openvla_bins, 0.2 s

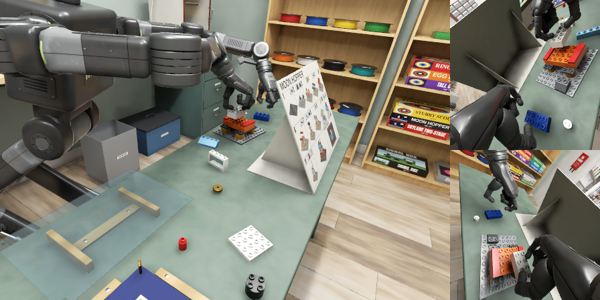R 44 -133 896, -8 87 49, 98 -2 20, 16, tips 17 25 107, 18 67 109, 6 45 65, -10 42 58, -22 41 52. L 163 -179 1082, -8 87 48, -42 -47 78, 25, tips 17 -19 106, 17 -75 107, 7 -43 74, -10 -40 66, -21 -39 60. Base. Camera 1173, 8 -87 -49

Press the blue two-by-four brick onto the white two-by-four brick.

128 122 145 127 140 134 1 128 128 128 128 128 128 128 128 128 128 128 128 128 128 128 128 128 128 128 128 128 66 128 128 128 128 128 128 128 128 128 128 128 128 128 128 128 128 128 128
